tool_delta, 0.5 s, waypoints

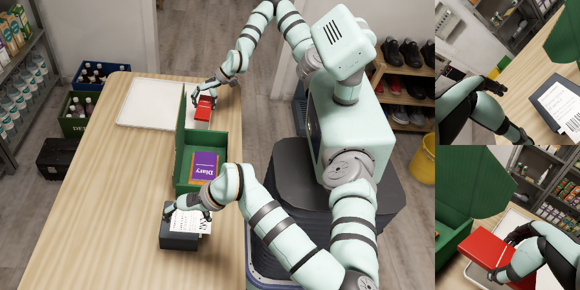R 13 806 925, -4 95 -30, -99 0 13, 49, tips 13 7 105, 18 69 105, 3 69 105. L -15 715 406, 0 100 0, 100 0 -3, 81, tips 13 10 103, 18 -89 104, 3 -90 105. Base. Camera 919, 6 74 67, 100 -8 0

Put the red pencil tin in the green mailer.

R694463558504500489485t501523497i499485498m500491498 L498499501500500500500 B500500500
